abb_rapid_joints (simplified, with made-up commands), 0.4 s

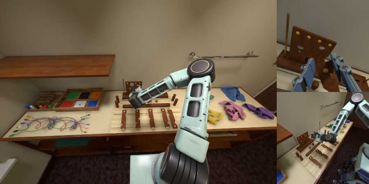R joints 32 64 63 132 30 -79 87, 600 113 258, 89 -7 -46, 22 -80 56, 40. Torso joints 454. Base. Camera 2 132 813, 71 -3 -70, -4 -100 0
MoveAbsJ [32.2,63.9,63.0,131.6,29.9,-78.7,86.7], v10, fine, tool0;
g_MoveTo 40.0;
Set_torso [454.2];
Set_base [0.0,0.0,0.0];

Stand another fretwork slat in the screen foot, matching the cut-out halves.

MoveAbsJ [45.5,74.3,64.6,126.7,7.6,-73.0,106.9], v300, fine, tool0;
g_MoveTo 31.2;
Set_torso [455.1];
